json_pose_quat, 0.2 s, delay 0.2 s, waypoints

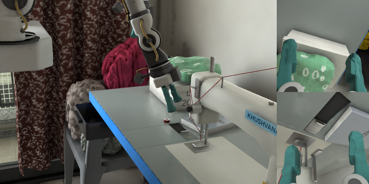R 478 -268 86, 32 -24 -91, 60 80 0, 71. L 456 -28 239, 0 0 -100, 0 100 0, 72. Camera 47 -1121 435, 33 89 -32, 94 -35 1
{"right": {"position": [0.478, -0.268, 0.086], "rotation": [0.197, 0.311, 0.927, -0.065], "gripper": 0.071}, "left": {"position": [0.456, -0.028, 0.239], "rotation": [0.001, 0.000, -1.000, -0.001], "gripper": 0.072}}

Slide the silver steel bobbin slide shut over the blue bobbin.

{"done": true}
